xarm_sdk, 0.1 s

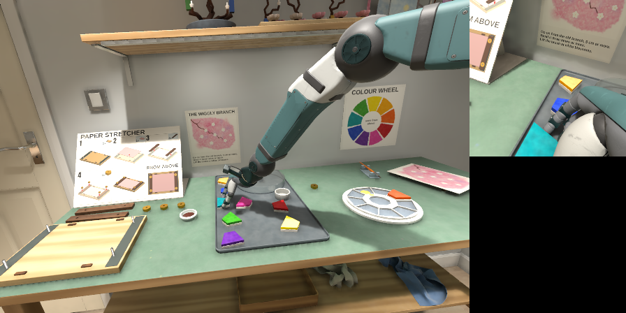R 806 87 23, 26 44 -86, 86 -51 0, 28, tips 15 16 124, 15 75 125, 6 44 73. Base. Camera 212 423 406, 79 -53 -31, -57 -82 -6
arm.set_servo_cartesian([805.6, 86.6, 23.2, -179.9, -31.0, 59.6])
arm.set_gripper_position(252)
arm.move_thumb(15.4, 15.6, 124.3)
arm.move_index(15.5, 74.7, 125.3)
arm.move_middle(6.2, 43.6, 73.4)
base.move(0.0, 0.0, 0.0)

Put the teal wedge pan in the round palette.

arm.set_servo_cartesian([805.5, 85.9, 23.2, -180.3, -28.8, 61.5])
arm.set_gripper_position(112)
arm.move_thumb(15.4, 21.0, 123.6)
arm.move_index(15.6, 69.9, 124.6)
arm.move_middle(6.2, 43.5, 71.0)
base.move(-0.1, 0.0, 0.0)
